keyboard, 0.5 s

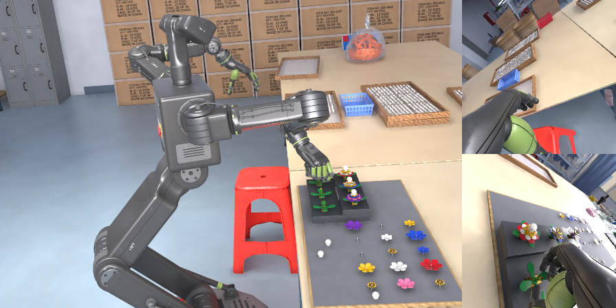R 229 769 1715, 0 100 0, 67 0 -74, 14, tips 17 26 106, 17 68 108, 6 43 75, -10 40 66, -21 39 60. L 1 561 2231, 0 100 0, -98 0 -21, 96, tips 15 12 123, 21 -106 124, 4 -106 125, -13 -107 122, -28 -104 102. Base. Camera 815, -3 35 94, 100 9 0

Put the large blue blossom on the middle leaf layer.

R> d19 r45 s36 z16 thumb -1 -10 1 index -1 11 0
